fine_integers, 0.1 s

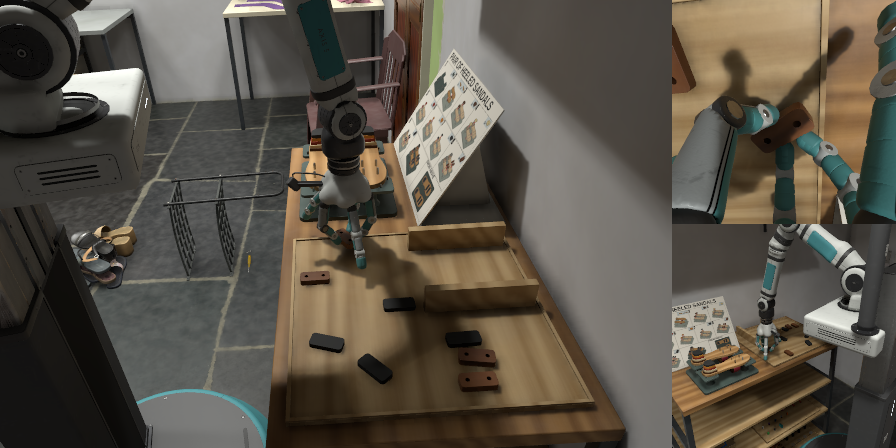R 492 51 846, 0 0 -100, 94 33 0, 25, tips 0 -21 147, 101 -33 139, 11 17 146, -11 17 146, -100 -33 140. Base. Camera 297 -762 1442, 17 81 -56, 97 -24 -4
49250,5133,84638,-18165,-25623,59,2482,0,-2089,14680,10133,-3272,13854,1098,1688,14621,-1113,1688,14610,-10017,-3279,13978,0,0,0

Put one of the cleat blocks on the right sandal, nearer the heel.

49294,5088,84664,-18160,-25619,68,1028,0,-1306,14290,9433,-3072,14254,1006,1100,14427,-902,1138,14345,-9948,-3254,14064,13,1,1
